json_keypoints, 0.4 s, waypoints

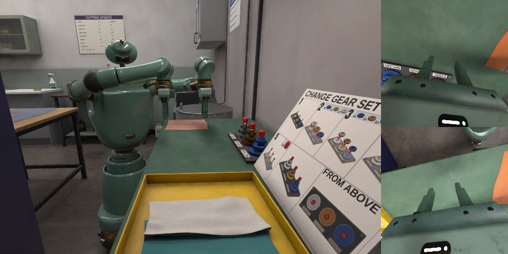R 546 39 132, 1 0 -100, -83 56 -1, 50. L 645 188 132, 0 1 -100, -83 55 0, 50. Base. Camera 1364 -416 322, -78 57 -26, 59 81 -1
{"right": {"points": [545.3, 39.0, 251.8, 575.1, 19.0, 132.0, 517.0, 58.2, 131.5]}, "left": {"points": [644.8, 187.5, 251.7, 615.5, 207.8, 131.8, 673.9, 168.9, 131.5]}, "base": [0.0, 0.0, 0.000]}

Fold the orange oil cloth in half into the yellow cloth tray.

{"right": {"points": [545.8, 37.8, 251.4, 575.7, 18.8, 131.5, 517.4, 57.7, 131.2]}, "left": {"points": [645.6, 186.3, 251.6, 616.0, 207.1, 132.0, 674.5, 168.4, 131.3]}, "base": [-40.4, 23.2, 0.001]}
